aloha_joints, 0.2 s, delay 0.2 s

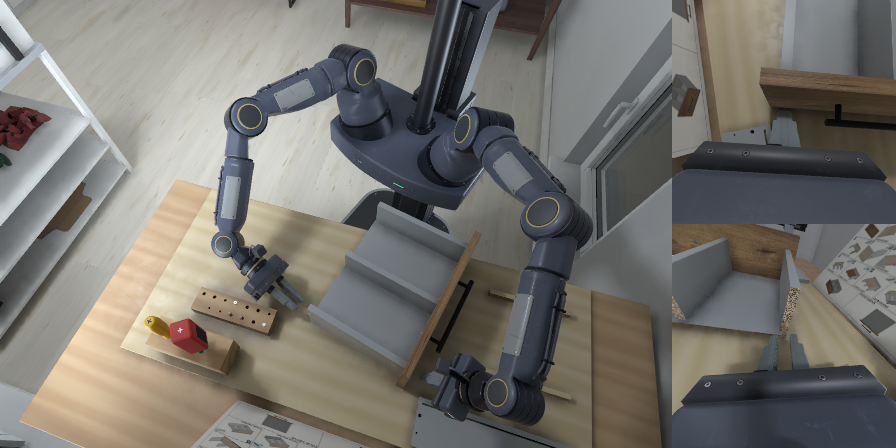R joints 13 83 27 52 28 57 48, 625 50 50, -1 95 -33, 96 10 28, 16. L joints 37 58 25 43 -10 83 -107, 593 398 106, 5 -51 -86, -100 -10 0, 0. Torso joints 559. Base. Camera 813 342 988, -39 -32 -86, -61 79 -2
[0.648, 1.020, 0.436, 0.743, -0.180, 1.454, -1.863, 0.00, 0.225, 1.447, 0.479, 0.909, 0.486, 1.001, 0.835, 0.15, 0.559, 0.000, 0.000, 0.000]

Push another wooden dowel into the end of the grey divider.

[0.647, 1.018, 0.436, 0.734, -0.179, 1.467, -1.864, 0.00, 0.153, 1.386, 0.409, 0.857, 0.361, 1.060, 0.771, 0.16, 0.559, 0.000, 0.000, 0.000]
